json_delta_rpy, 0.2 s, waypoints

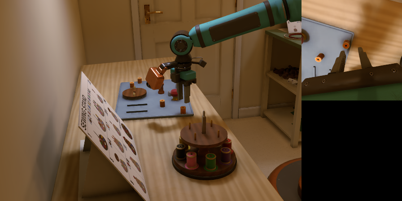R 533 -383 84, 0 1 -100, -1 100 1, 35. Camera 1229 633 601, -44 -81 -39, -87 50 -6

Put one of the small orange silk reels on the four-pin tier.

{"arm": {"position": {"x": -7.6, "y": -17.0, "z": -19.9}, "rotation": {"roll": -0.4, "pitch": 0.2, "yaw": -0.4}}}
